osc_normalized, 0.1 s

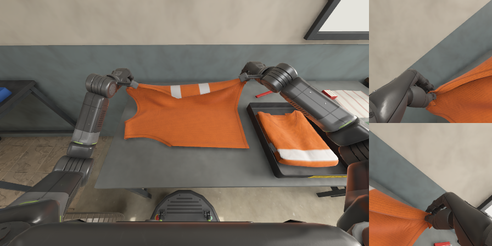R 634 -290 201, 46 0 -89, 89 -1 46, 0, tips 18 44 124, 23 60 128, 4 56 126, -13 48 122, -27 49 110. L 636 271 170, 46 0 -89, -89 0 -46, 0, tips 16 -42 124, 22 -57 127, 3 -54 126, -13 -47 121, -28 -49 110. Base. Head 0 50. Camera 95 0 559, 60 0 -80, 0 -100 0

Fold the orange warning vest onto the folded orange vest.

[0.046, 0.002, -0.047, 0.000, 0.020, 0.007, 1.00, 0.000, 0.000, 0.000, 0.000, 0.000, 0.000, 0.000, 0.000, 0.000, 0.000, 0.000, 0.000, 0.000, 0.000, 0.000, 0.052, 0.002, -0.044, 0.001, 0.014, -0.001, 1.00, 0.000, 0.000, 0.000, 0.000, 0.000, 0.000, 0.000, 0.000, 0.000, 0.000, 0.000, 0.000, 0.000, 0.000, 0.000, 0.000, 0.000, 0.000, 0.000, 0.000]
